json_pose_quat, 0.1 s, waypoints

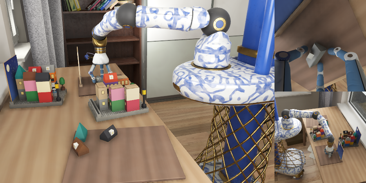R 459 -420 25, 1 0 -100, -95 -33 -1, 56, tips 0 -45 146, 27 16 146, -27 16 147. Base. Camera 617 835 447, -26 -89 -37, -96 28 -1
{"arm": {"position": [0.459, -0.420, 0.025], "rotation": [0.004, -0.814, 0.580, -0.003], "gripper": 0.056, "thumb": [0.000, -0.045, 0.146], "index": [0.027, 0.016, 0.146], "middle": [-0.027, 0.016, 0.147]}, "base": [0.000, 0.000, 0.000]}

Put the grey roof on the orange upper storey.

{"arm": {"rotation": [0.000, -0.816, 0.579, 0.002], "gripper": 0.032, "thumb": [0.000, -0.033, 0.146], "index": [0.018, 0.010, 0.147], "middle": [-0.017, 0.009, 0.147]}}
